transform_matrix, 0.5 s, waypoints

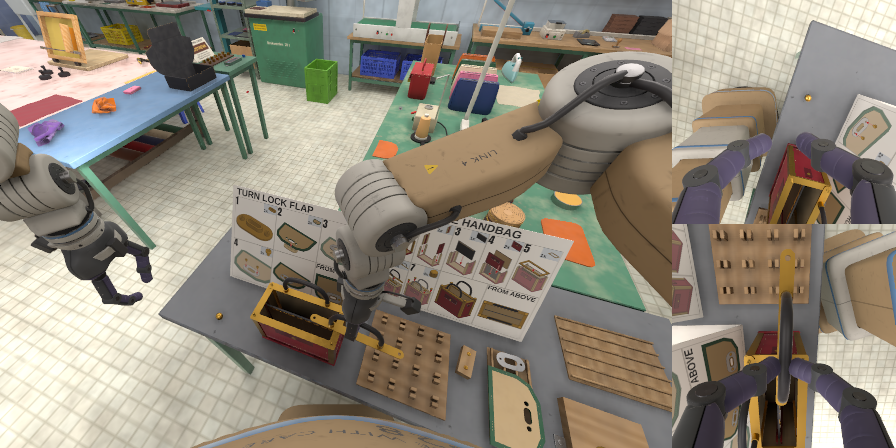R 283 -39 246, 0 -1 -100, -92 39 0, 5, tips 0 -10 145, 0 11 146. L 328 366 299, -1 0 -100, 100 0 -1, 20, tips 0 18 146, 0 -18 147. Base. Head 0 48. Camera 95 3 732, 67 0 -74, 0 -100 0
right matrix: -0.388 -0.922 0.000 0.283 -0.922 0.388 -0.006 -0.039 0.006 -0.003 -1.000 0.246; gripper: 0.005; thumb: 0.000 -0.010 0.145; index: 0.000 0.011 0.146
left matrix: 0.001 1.000 -0.006 0.328 1.000 -0.001 -0.001 0.366 -0.001 -0.006 -1.000 0.299; gripper: 0.020; thumb: 0.000 0.018 0.146; index: 0.000 -0.018 0.147
base: 0.000 0.000 0.000
head: -0.001 0.837

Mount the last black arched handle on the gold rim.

right matrix: -0.342 -0.940 0.006 0.285 -0.940 0.342 0.001 -0.018 -0.003 -0.006 -1.000 0.248; gripper: 0.000; thumb: 0.000 0.008 0.136; index: 0.000 -0.016 0.131
left matrix: 0.001 1.000 -0.006 0.328 1.000 -0.001 0.000 0.365 0.000 -0.006 -1.000 0.299; thumb: 0.000 0.019 0.146; index: 0.000 -0.019 0.147
